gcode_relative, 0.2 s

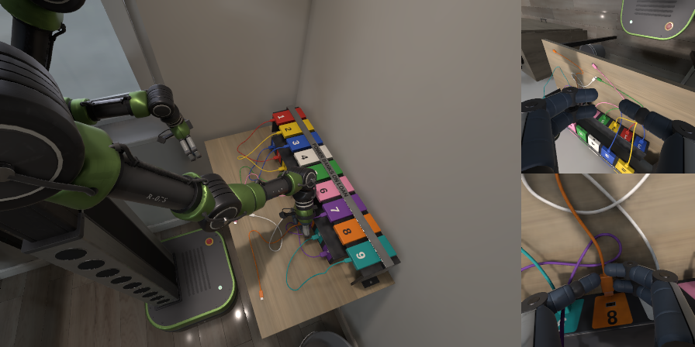R 529 -137 20, 1 4 -100, 7 100 4, 9, tips 0 -17 128, 12 4 131, -12 13 130. L 231 157 200, 24 -52 -82, 0 84 -54, 25, tips 0 22 129, 12 -21 131, -12 -21 131. Base. Camera 254 -455 910, 20 54 -82, 94 -33 1

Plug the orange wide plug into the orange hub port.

T1 G91 G1 X3.7 Y-0.4 Z3.7 A0.4 B1.5 C0.8 S0.0
T2 G91 G1 X0.0 Y0.0 Z0.0 A0.0 B0.0 C0.0 S25.3
